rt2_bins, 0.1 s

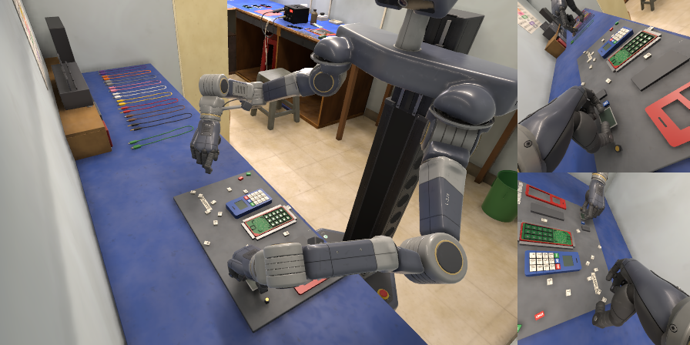R 504 -203 106, 0 0 -100, 64 77 0, 28, tips 16 17 107, 16 77 108, 6 44 74, -10 40 66, -22 39 60. L 569 145 26, -1 0 -100, 0 100 0, 9, tips 18 -30 106, 18 -65 108, 6 -43 74, -10 -40 66, -22 -39 59. Base. Camera 805 496 673, -44 -66 -61, -85 53 4

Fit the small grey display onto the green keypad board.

0 128 128 128 128 128 128 180 128 128 128 128 128 128 128 128 128 128 128 128 128 128 128 128 128 127 128 128 128 229 128 128 128 128 128 128 128 128 128 128 128 128 128 128 128 128 128 128
